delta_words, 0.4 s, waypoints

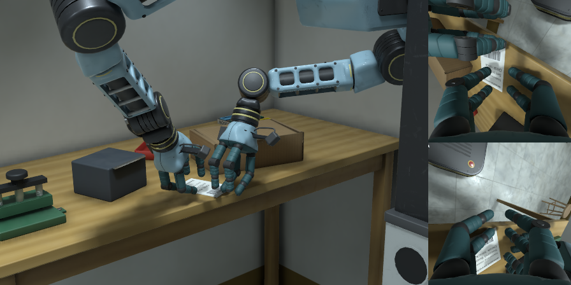R 19 444 1191, -28 87 -41, -53 -49 -69, 17, tips 19 -17 131, 19 16 131, -19 17 131, -19 -17 131. L -62 436 1213, 30 79 54, -38 62 -69, 27, tips 19 22 131, 19 -21 131, -19 -21 131, -19 21 131. Base. Camera 1274, -1 28 96, 100 2 0

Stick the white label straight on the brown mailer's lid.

R right 14 up 5 away 12 tipaway 9 ccw 11 tipleft 3 open 3t500499500i500502500m500502500r500498500 L right 4 up 6 near 16 tipnear 2 cw 12 tipleft 6 open 1t500500500i500500500m500501500r500500500 B500500500
